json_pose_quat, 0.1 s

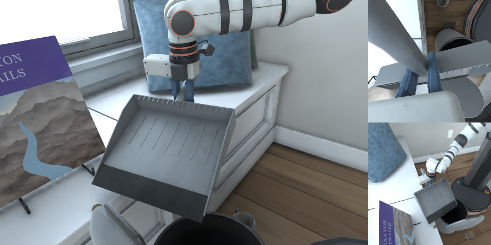R 376 -412 662, -5 -5 -100, -82 57 1, 24. Camera 471 133 925, -13 -86 -50, -98 17 -5
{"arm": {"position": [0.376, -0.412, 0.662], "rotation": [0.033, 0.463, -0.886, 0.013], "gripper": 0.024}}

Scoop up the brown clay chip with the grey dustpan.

{"arm": {"position": [0.383, -0.405, 0.656], "rotation": [0.024, 0.478, -0.878, 0.014], "gripper": 0.000}}
